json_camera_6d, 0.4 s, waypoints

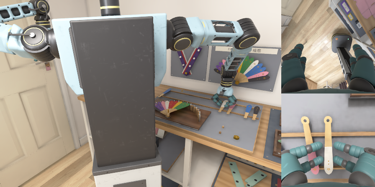R 493 77 1065, 5 92 40, -80 -20 57, 20, tips 19 -18 109, 19 18 109, -19 18 109, -19 -18 109. L -439 -181 874, 5 92 39, 99 -11 13, 112, tips 19 66 131, 19 -66 131, -19 -66 131, -19 66 131. Base. Camera 1322, -5 -92 -40
{"right": {"position": [0.493, 0.077, 1.065], "rotation": [-0.598, 0.348, -0.722, -0.800, -0.202, 0.565], "gripper": 0.020, "thumb": [0.019, -0.018, 0.109], "index": [0.019, 0.018, 0.109], "middle": [-0.019, 0.018, 0.109], "ring": [-0.019, -0.018, 0.109]}, "left": {"position": [-0.439, -0.181, 0.874], "rotation": [-0.165, -0.381, 0.910, 0.985, -0.111, 0.131], "gripper": 0.112, "thumb": [0.019, 0.066, 0.131], "index": [0.019, -0.066, 0.131], "middle": [-0.019, -0.066, 0.131], "ring": [-0.019, 0.066, 0.131]}, "base": [0.000, 0.000, 0.000]}

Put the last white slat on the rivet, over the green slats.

{"right": {"position": [0.492, 0.091, 1.072], "rotation": [-0.598, 0.348, -0.722, -0.800, -0.201, 0.565], "gripper": 0.010, "thumb": [0.019, -0.013, 0.109], "index": [0.019, 0.013, 0.109], "middle": [-0.019, 0.013, 0.109], "ring": [-0.019, -0.013, 0.109]}, "left": {"position": [-0.439, -0.181, 0.874], "rotation": [-0.164, -0.380, 0.910, 0.985, -0.113, 0.131], "gripper": 0.112, "thumb": [0.019, 0.066, 0.131], "index": [0.019, -0.066, 0.131], "middle": [-0.019, -0.066, 0.131], "ring": [-0.019, 0.066, 0.131]}, "base": [0.000, 0.000, 0.000]}
